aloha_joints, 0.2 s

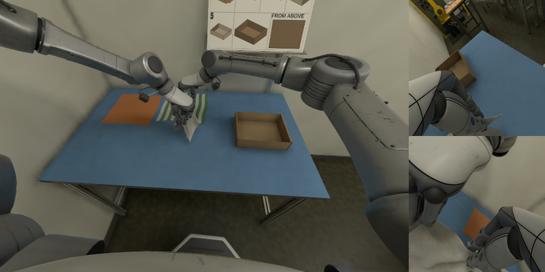R joints 87 26 -78 74 118 -42 -39, 689 139 977, 2 19 -98, 0 98 19, 0, tips 17 42 136, 25 56 136, 6 55 137, -11 52 131. L joints 106 59 -127 102 -30 31 104, 568 134 975, 5 11 -99, 0 99 11, 0, tips 17 -42 136, 18 -57 136, 7 -48 68, -11 -47 60. Torso joints 719. Base. Head 5 50. Camera 134 8 1413, 64 5 -77, 9 -100 0
[1.857, 1.032, -2.215, 1.772, -0.525, 0.533, 1.823, 0.00, 0.017, -0.042, 0.136, 0.018, -0.057, 0.136, 0.007, -0.048, 0.068, -0.011, -0.047, 0.060, 1.518, 0.450, -1.367, 1.290, 2.055, -0.736, -0.676, 0.00, 0.017, 0.042, 0.136, 0.025, 0.056, 0.136, 0.006, 0.055, 0.137, -0.011, 0.052, 0.131, 0.719, 0.000, 0.000, 0.000, 0.086, 0.871]

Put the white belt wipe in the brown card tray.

[1.900, 0.922, -2.245, 1.708, -0.522, 0.539, 1.888, 0.00, 0.020, -0.070, 0.125, 0.023, -0.030, 0.124, 0.007, -0.048, 0.068, -0.011, -0.047, 0.060, 1.430, 0.492, -1.269, 1.276, 2.092, -0.748, -0.804, 0.00, 0.020, 0.070, 0.124, 0.022, 0.041, 0.130, 0.006, 0.045, 0.132, -0.011, 0.052, 0.131, 0.720, 0.000, 0.000, 0.000, 0.087, 0.871]
